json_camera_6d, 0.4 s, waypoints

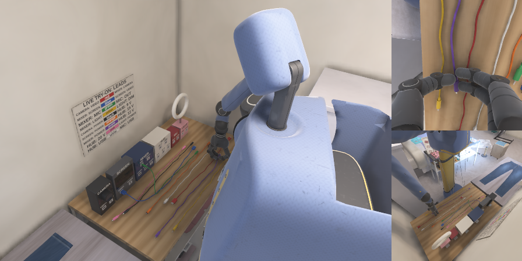R 137 168 1766, -3 78 62, -88 -31 35, 1, tips 0 -14 159, 15 6 160, -15 13 160. Base. Camera 1234, 4 -79 -61
{"arm": {"position": [0.137, 0.168, 1.766], "rotation": [-0.470, 0.541, -0.698, -0.882, -0.314, 0.351], "gripper": 0.001, "thumb": [0.000, -0.014, 0.159], "index": [0.015, 0.006, 0.160], "middle": [-0.015, 0.013, 0.160]}, "base": [0.000, 0.000, 0.000]}

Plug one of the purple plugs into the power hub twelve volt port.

{"arm": {"position": [0.119, 0.139, 1.742], "rotation": [-0.340, 0.594, -0.729, -0.940, -0.237, 0.245], "gripper": 0.000, "thumb": [0.000, -0.006, 0.154], "index": [0.015, -0.001, 0.156], "middle": [-0.015, 0.005, 0.157]}, "base": [0.000, 0.000, 0.000]}
